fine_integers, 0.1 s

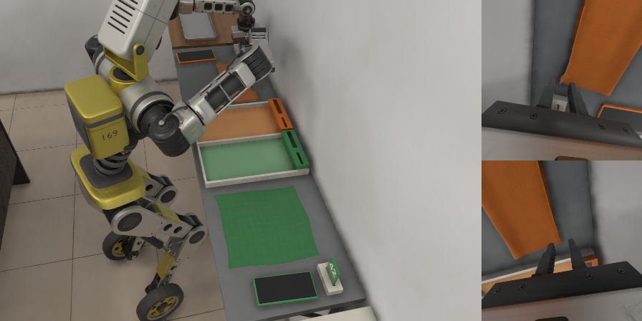R 528 12 903, 8 -3 -100, 91 -40 9, 26. L 614 211 904, 7 -3 -100, -91 40 -8, 26. Base. Camera -284 -948 1845, 42 53 -73, 82 -57 6
52839,1248,90334,25655,16813,767,2635,61430,21060,90372,-16935,25895,-1005,2591,0,0,0

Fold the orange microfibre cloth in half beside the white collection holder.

48916,2970,92558,25872,16952,528,2635,57516,22928,92566,-17005,26006,-706,2591,-21,5,0
